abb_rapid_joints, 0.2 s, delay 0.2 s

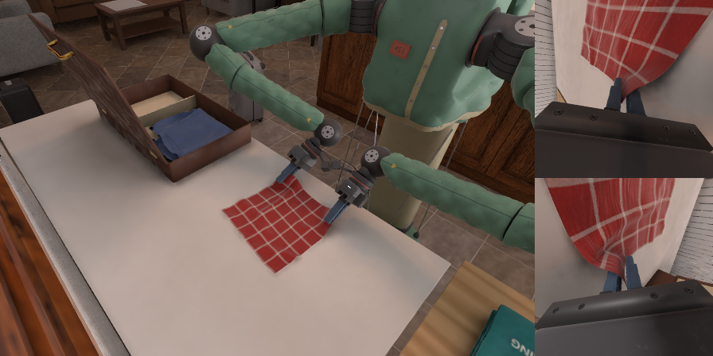R joints 82 36 -120 136 20 -102 20, 570 -127 32, 71 -24 -66, 70 9 71, 10. L joints 69 44 -106 136 10 -82 13, 588 85 31, 72 -10 -69, -69 -4 -72, 10. Torso joints 685. Base. Camera 1146 394 736, -52 -53 -67, -72 69 1
T_ROB_R: MoveAbsJ [81.8,36.0,-120.4,135.8,19.8,-101.7,19.8], vmax, fine, tool0;
T_ROB_R: g_MoveTo 9.5;
T_ROB_L: MoveAbsJ [69.0,44.4,-105.5,135.6,9.8,-82.3,13.0], vmax, fine, tool0;
T_ROB_L: g_MoveTo 10.0;
Set_torso [684.5];
Set_base [0.0,0.0,0.0];

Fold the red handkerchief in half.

T_ROB_R: MoveAbsJ [81.8,36.0,-120.4,135.9,19.9,-101.8,19.8], vmax, fine, tool0;
T_ROB_R: g_MoveTo 17.6;
T_ROB_L: MoveAbsJ [69.4,44.3,-106.1,135.9,9.8,-82.4,13.5], vmax, fine, tool0;
T_ROB_L: g_MoveTo 17.6;
